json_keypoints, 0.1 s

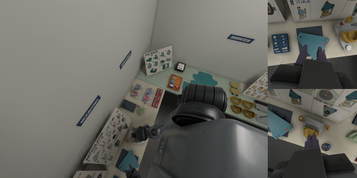R 188 -75 172, 18 10 -98, 51 -86 0, 4. L 129 148 146, 41 -11 -91, -26 -96 0, 32. Base. Camera 188 -59 1018, 21 -43 -88, -90 -43 0
{"right": {"points": [166.4, -87.4, 289.4, 182.0, -64.8, 171.9, 193.9, -85.1, 172.0]}, "left": {"points": [79.9, 160.8, 254.6, 122.1, 122.6, 145.8, 135.8, 172.6, 145.9]}, "base": [0.0, 0.0, 0.000]}

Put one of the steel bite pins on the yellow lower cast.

{"right": {"points": [165.3, -49.8, 275.4, 181.2, -28.4, 158.0, 191.4, -45.6, 157.9]}, "left": {"points": [79.7, 161.2, 254.6, 121.8, 122.9, 145.9, 135.5, 172.9, 145.9]}, "base": [-0.2, -0.2, 0.000]}
